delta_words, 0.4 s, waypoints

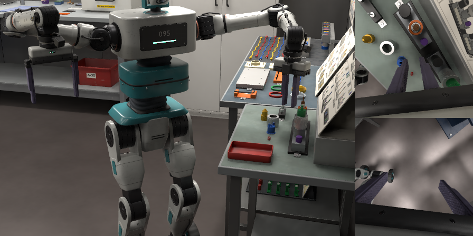R -401 525 1524, 0 100 0, -89 0 -45, 128. L 420 641 1765, 0 100 -1, 75 -1 -66, 28. Base. Camera 771, 0 37 93, 100 1 0

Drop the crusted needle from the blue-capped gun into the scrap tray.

R right 0 L right 58 up 35 away 43 tipaway 1 ccw 4 B500500500
